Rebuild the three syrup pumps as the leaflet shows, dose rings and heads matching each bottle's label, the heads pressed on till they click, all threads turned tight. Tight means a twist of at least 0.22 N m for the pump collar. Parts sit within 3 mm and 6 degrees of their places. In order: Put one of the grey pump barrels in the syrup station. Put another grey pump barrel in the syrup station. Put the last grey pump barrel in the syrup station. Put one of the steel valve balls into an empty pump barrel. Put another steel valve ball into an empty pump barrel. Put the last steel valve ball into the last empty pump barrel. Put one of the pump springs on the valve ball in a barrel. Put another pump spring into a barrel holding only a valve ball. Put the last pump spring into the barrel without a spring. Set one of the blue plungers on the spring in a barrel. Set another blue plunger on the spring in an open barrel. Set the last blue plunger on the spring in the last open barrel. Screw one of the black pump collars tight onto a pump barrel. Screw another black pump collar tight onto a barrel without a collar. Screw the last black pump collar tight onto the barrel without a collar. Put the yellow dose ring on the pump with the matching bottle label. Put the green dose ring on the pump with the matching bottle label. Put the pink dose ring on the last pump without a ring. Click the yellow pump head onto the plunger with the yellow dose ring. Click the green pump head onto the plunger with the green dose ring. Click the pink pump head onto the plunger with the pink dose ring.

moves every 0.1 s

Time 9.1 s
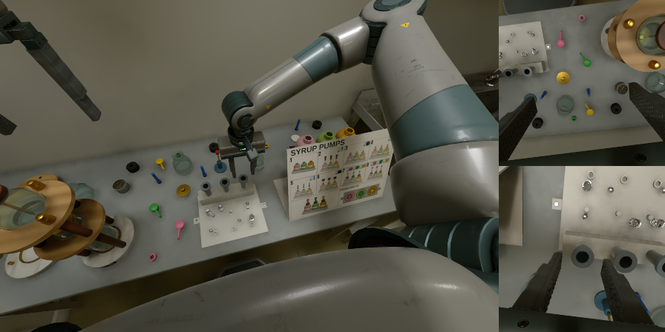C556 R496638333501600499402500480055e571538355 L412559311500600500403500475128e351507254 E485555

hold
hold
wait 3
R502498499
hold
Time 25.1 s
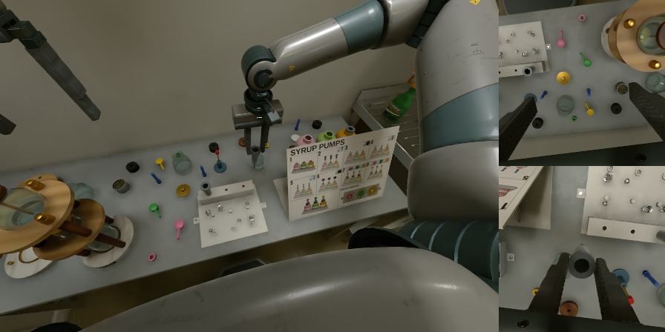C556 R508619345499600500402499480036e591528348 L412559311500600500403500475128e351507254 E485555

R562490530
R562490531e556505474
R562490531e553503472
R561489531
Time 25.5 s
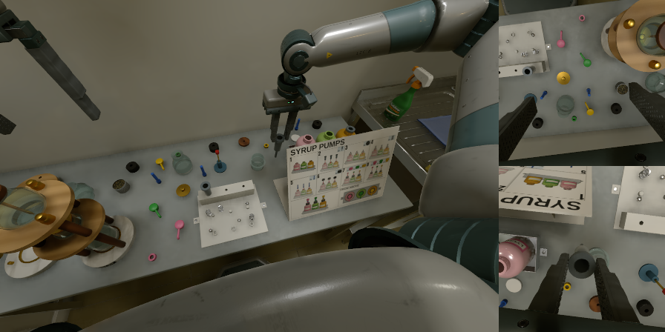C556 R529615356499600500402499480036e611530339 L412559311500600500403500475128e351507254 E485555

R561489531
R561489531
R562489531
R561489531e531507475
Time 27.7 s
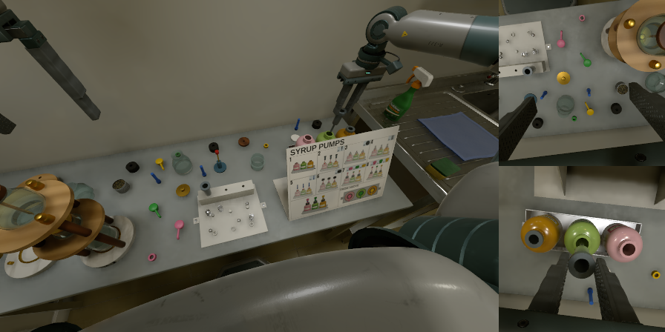C556 R589613387500600500402500480036e638539317 L412559311500600500403500475128e351507254 E485555

hold
hold
R499514498
R499529498
R500537498
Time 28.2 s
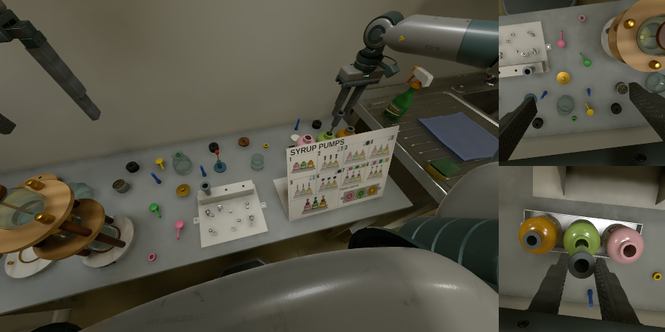C555 R589618387500600500402500480036e638540318 L412559311500600500403500475128e351507254 E485555

R499534499
R500527499
R499523499
R500523499
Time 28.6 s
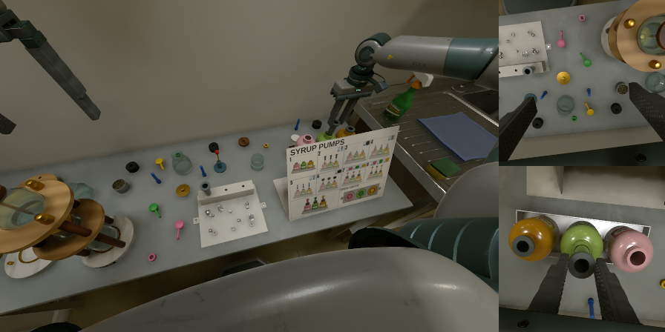C556 R589627386500600500402500480036e638544319 L412559311500600500403500475128e351507254 E485555

R499524499e496504505
R500526499
R500525499
R500522499
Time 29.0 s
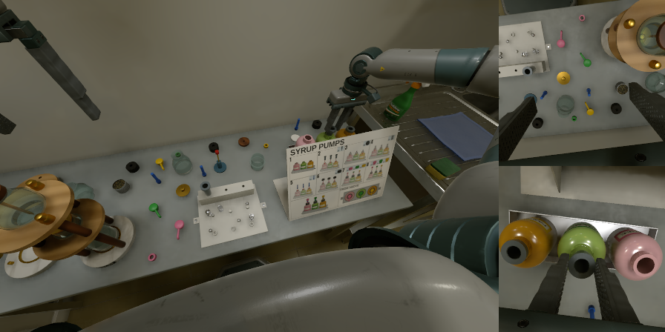C556 R589637387500600500402500480036e637546320 L412559311500600500403500475128e351507254 E485555

R500517498
R499509499
R499504498
hold
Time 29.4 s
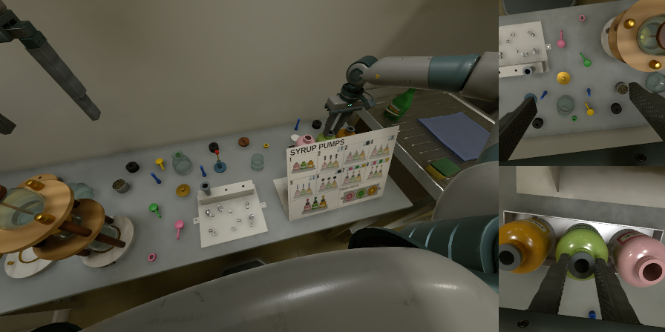C556 R589642387500600500402500480036e637547321 L412559311500600500403500475128e351507254 E485555

hold
R500500499500500500516
hold
hold
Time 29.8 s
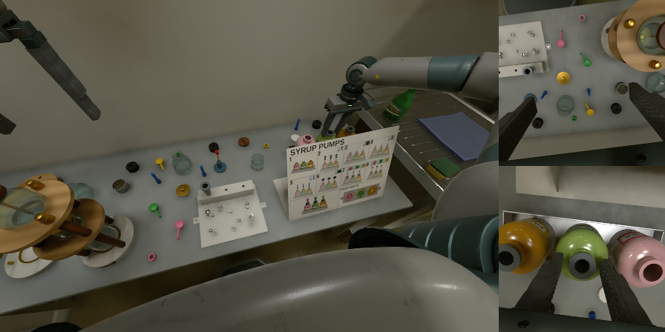C556 R589642386500600500402500480052e636548321 L412559311500600500403500475128e351507254 E485555

hold
R498496498500500500503
R492484495
R484472491
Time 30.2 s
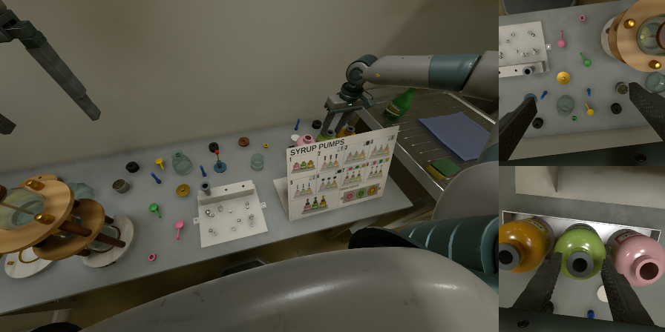C556 R588641386500600500402500480055e636547321 L412559311500600500403500475128e351507254 E485555

R468471483
R453478476e490490510
R442487471e482489517
R438493469500500500500e478490521
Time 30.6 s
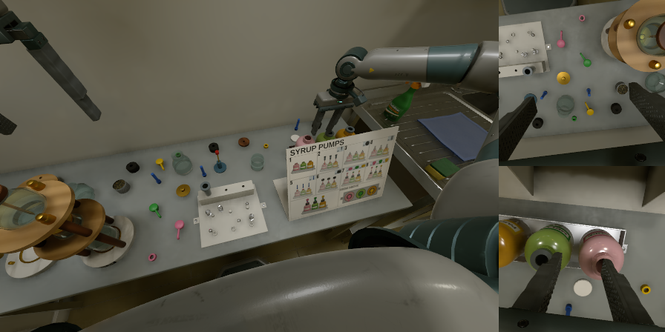C555 R572633379500600500402500480055e634544323 L412559311500600500403500475128e351507255 E485555

R438497468e475492523
R437497469e470492526
R438498468
R438498468
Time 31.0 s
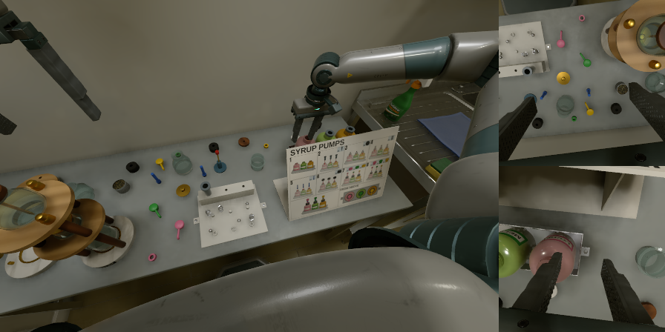C556 R551633368500600500402501480055e625541331 L412559311500600500403500475128e351507254 E485555

R438498468
R438498468e453494530
R438498468e450493529
R438497468e446494528
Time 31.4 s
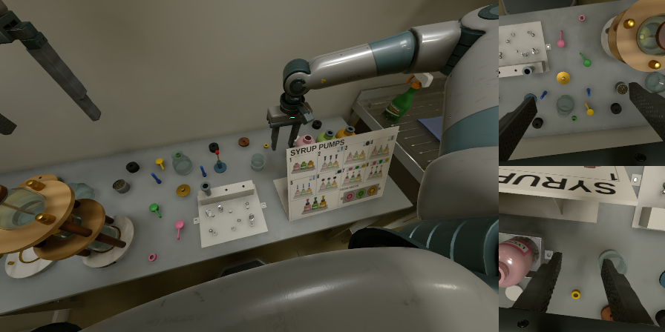C556 R529632358501600500402501480055e611539341 L412559311500600500403500475128e351507254 E485555

R438497468e445496526
R438498468e442496524
R438498469e438497522
R438498469e434497519
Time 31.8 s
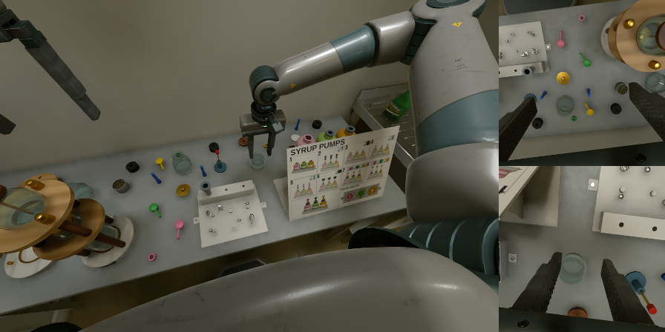C556 R508631348500600500402501480055e591536350 L412559311500600500403500475128e351507254 E485555

R438498469
R438498468
R438498468
R439498468
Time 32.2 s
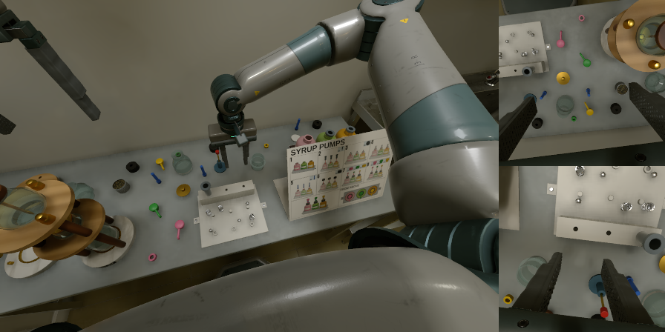C556 R487631338501600500402501480055e568536355 L412559311500600500403500475128e351507254 E485555

R439499469e431502501
R441501469e434503498
R446506472e438505495
R455511477e450511495
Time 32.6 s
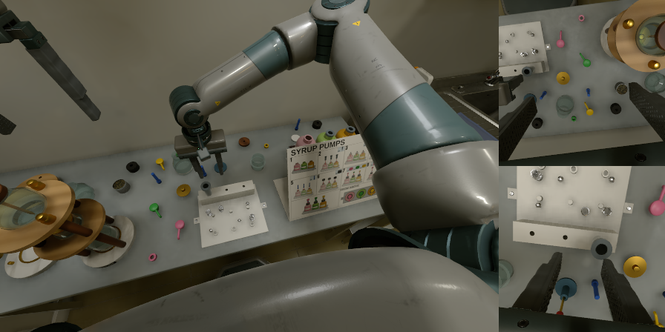C556 R467632328501600500402501480055e545537355 L412559311500600500403500475128e352507254 E485555

R471517484
R485520491
R495515496
hold
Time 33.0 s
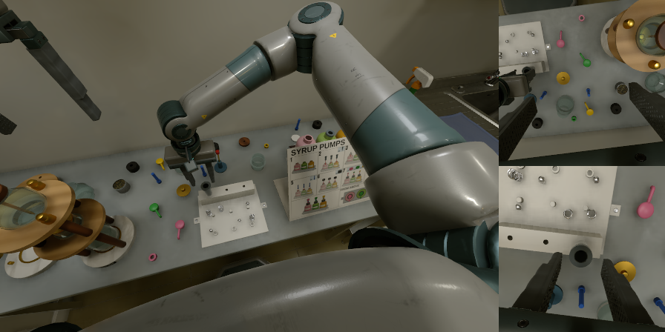C556 R461638325501600500402501480055e535542354 L413559311500600500403500475128e352507254 E485555

hold
R501500500
hold
hold
